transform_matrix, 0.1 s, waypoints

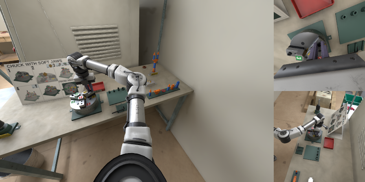R 787 234 119, 1 0 -100, 11 -99 0, 12. Base. Camera 252 -13 548, 73 -12 -67, -16 -99 0
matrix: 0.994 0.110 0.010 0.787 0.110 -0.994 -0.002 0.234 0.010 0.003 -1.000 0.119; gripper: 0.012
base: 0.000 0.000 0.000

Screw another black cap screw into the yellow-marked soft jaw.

matrix: 0.984 -0.177 0.011 0.787 -0.177 -0.984 0.000 0.233 0.010 -0.001 -1.000 0.119; gripper: 0.000
base: 0.001 0.001 -0.001
